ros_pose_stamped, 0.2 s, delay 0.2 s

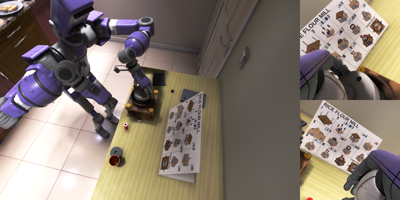R 458 -215 1162, 1 0 -100, 98 18 1, 14, tips 15 33 125, 21 61 125, 4 61 125, -13 61 122. L 508 4 1041, 0 -1 -100, -99 15 0, 92, tips 16 7 125, 21 -99 125, 4 -100 125, -12 -96 122. Base. Camera 816 -452 1786, -27 48 -83, 86 50 1
right_pose: {position: {x: 0.4582, y: -0.2153, z: 1.1620}, orientation: {x: 0.642, y: 0.767, z: 0.003, w: 0.001}}
right_gripper: {position: 0.0137}
right_thumb: {thumb_x: 0.0153, thumb_y: 0.0326, thumb_z: 0.1246}
right_index: {index_x: 0.0211, index_y: 0.0613, index_z: 0.1254}
right_middle: {middle_x: 0.0044, middle_y: 0.0614, middle_z: 0.1254}
right_ring: {ring_x: -0.0127, ring_y: 0.0613, ring_z: 0.1216}
left_pose: {position: {x: 0.5077, y: 0.0042, z: 1.0406}, orientation: {x: 0.650, y: -0.760, z: 0.001, w: 0.003}}
left_gripper: {position: 0.0921}
left_thumb: {thumb_x: 0.0163, thumb_y: 0.0075, thumb_z: 0.1245}
left_index: {index_x: 0.0207, index_y: -0.0989, index_z: 0.1254}
left_middle: {middle_x: 0.0041, middle_y: -0.1002, middle_z: 0.1254}
left_ring: {ring_x: -0.0123, ring_y: -0.0962, ring_z: 0.1221}
base: {forward: 0.0000, left: 0.0000, turn_left: 0.000}

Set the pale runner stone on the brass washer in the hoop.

right_pose: {position: {x: 0.4579, y: -0.2152, z: 1.1621}, orientation: {x: 0.642, y: 0.767, z: 0.003, w: 0.002}}
right_thumb: {thumb_x: 0.0152, thumb_y: 0.0327, thumb_z: 0.1246}
right_ring: {ring_x: -0.0127, ring_y: 0.0610, ring_z: 0.1219}
left_pose: {position: {x: 0.5071, y: 0.0036, z: 1.0128}, orientation: {x: 0.650, y: -0.760, z: 0.002, w: 0.002}}
left_gripper: {position: 0.0772}
left_thumb: {thumb_x: 0.0153, thumb_y: -0.0405, thumb_z: 0.1245}
left_index: {index_x: 0.0192, index_y: -0.0720, index_z: 0.1265}
left_middle: {middle_x: 0.0046, middle_y: -0.0834, middle_z: 0.1245}
left_ring: {ring_x: -0.0111, ring_y: -0.0894, ring_z: 0.1228}
base: {forward: 0.0001, left: 0.0000, turn_left: 0.000}
